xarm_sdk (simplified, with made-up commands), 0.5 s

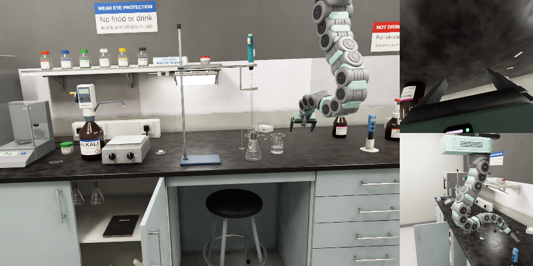R 466 3 927, 70 -9 -71, 13 99 0, 110. Base. Camera -1301 565 1319, 98 3 -22, 2 -100 -4
arm.set_servo_cartesian([466.3, 2.6, 927.4, 179.8, 44.5, 172.5])
arm.set_gripper_position(850)
base.move(0.0, 0.0, 0.0)

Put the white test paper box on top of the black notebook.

arm.set_servo_cartesian([573.3, 47.1, 932.5, 179.5, 44.7, 193.2])
